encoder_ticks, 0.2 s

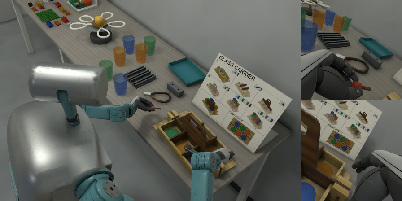R joints 59 46 -47 115 38 -72 56, 583 -183 94, 13 21 -97, 99 2 14, 96, tips 16 -12 123, 21 106 124, 4 106 125. L joints 26 34 -42 136 -23 -100 140, 509 221 79, 81 -27 -53, -25 -96 11, 9, tips 16 -34 124, 21 -60 125, 4 -56 125. Torso joints 209. Base. Camera 32 -638 1086, 34 63 -70, 88 -47 1
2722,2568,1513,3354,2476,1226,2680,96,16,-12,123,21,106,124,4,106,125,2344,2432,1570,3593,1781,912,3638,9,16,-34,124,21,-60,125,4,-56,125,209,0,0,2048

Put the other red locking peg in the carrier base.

2706,2567,1504,3341,2466,1251,2665,96,16,-12,123,21,105,124,5,106,125,2297,2349,1560,3580,1671,903,3695,0,15,-43,121,21,-57,124,4,-50,123,209,0,0,2048
